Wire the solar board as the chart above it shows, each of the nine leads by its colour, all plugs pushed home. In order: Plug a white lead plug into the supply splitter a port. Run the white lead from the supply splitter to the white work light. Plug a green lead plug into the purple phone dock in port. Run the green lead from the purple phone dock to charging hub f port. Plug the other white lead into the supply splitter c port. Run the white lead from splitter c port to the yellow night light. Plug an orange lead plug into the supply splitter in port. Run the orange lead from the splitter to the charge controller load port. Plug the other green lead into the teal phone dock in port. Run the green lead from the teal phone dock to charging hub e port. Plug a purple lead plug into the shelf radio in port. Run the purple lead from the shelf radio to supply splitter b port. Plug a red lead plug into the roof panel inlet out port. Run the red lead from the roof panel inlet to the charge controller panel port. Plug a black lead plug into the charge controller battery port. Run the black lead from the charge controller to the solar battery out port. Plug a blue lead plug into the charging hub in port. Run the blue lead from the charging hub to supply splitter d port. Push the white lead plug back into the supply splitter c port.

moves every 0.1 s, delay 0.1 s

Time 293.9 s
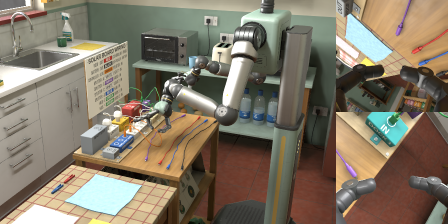C522 R517704830453585524462456581041t500470629i523602629m500529631r477598633e631680833 L484705694465577447588547510020t500520629i523397629m500482631r477397629e564670659

R507502500512496487500t500506500m500495500
R507501500512496486500m500491500
R507500501512497486500m500495500
R506500500512497486500m500495500
R506500500512497487500t500502500m500496500
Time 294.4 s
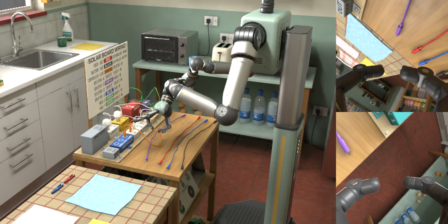C522 R521705831473586543445449566029t500475630i523602629m500522631r477598633e618672846 L484705694465577447588547510020t500520629i523397629m500482631r477397629e564670659

R506500501512498487500t500503499
R506500501512498487500t500503499
R505500500512498487500t500504499
R504500500509499490500t500502498i500499501m500494497r500504497
Rt500501500i500500499m500499500r500504496
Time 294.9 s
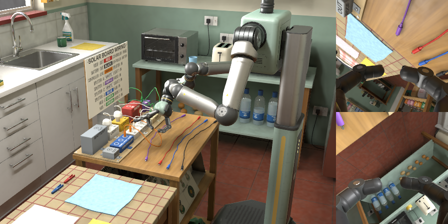C522 R524705831491578561430451552022t500478629i523602629m500518631r477598633e606668846 L484705694465577447588547510020t500520629i523397629m500482631r477397629e564670659

Ri500500499m500499500r500504496
R502499501500500500500t500501501i500501499m500502501
hold
hold
B500501499
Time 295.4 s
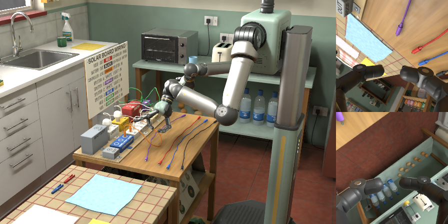C522 R524705832492578563429452551020t500479629i523603628m500517630r477602629e604667845 L484705694465577447588547510020t500520629i523397629m500482631r477397629e564670659

B498509495
Rm500501500 B494523488
B491537480
B490546476
B489549475
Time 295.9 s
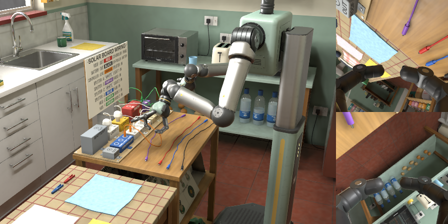C522 R526705825495578562432452555020t500480629i523603629m500518630r477602629e606667837 L480705690463577448588547506020t500520629i523397629m500482631r477397629e560670653

B490544477
B492532483
R502501505 B496516491
hold
hold
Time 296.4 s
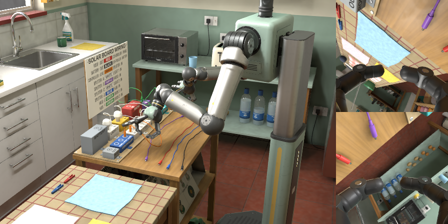C522 R526705813499577563435451558021t500480629i523603629m500518630r477602629e607667818 L471705680460577451589546500020t500520629i523397629m500482631r477397629e548670638

hold
hold
hold
hold
hold
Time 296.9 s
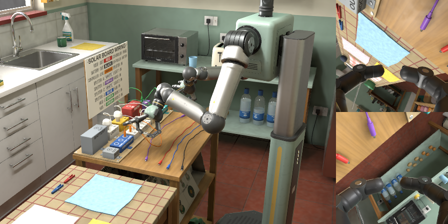C522 R526705814499578563435452558021t500480629i523603629m500518630r477602629e607667819 L472705681460577451589546500020t500520629i523397629m500482631r477397629e548670639

hold
hold
R495510503498499500500 L501510502502500496500
R489521505496498499500 L501521503504501492500
R491530506495497494500 L500525502503501491500
